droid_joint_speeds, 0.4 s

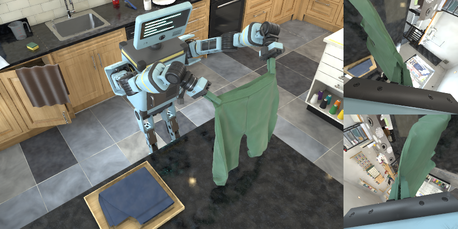R joints 129 16 -83 37 -71 67 -79, 680 -126 1462, 65 52 -56, -66 0 -76, 3. L joints 125 17 -63 27 -85 77 -91, 684 199 1466, 63 -53 -56, 65 -2 76, 3. Torso joints 511. Base. Camera 1294 -764 2229, -60 40 -69, 59 81 -4

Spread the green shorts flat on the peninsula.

[-0.22, 0.33, -0.06, 0.66, -0.07, -0.21, 0.29, 0.97, -0.39, 0.40, -0.02, 0.85, 0.00, -0.16, 0.37, 1.00, 0.000, 0.000, 0.000, 0.000]
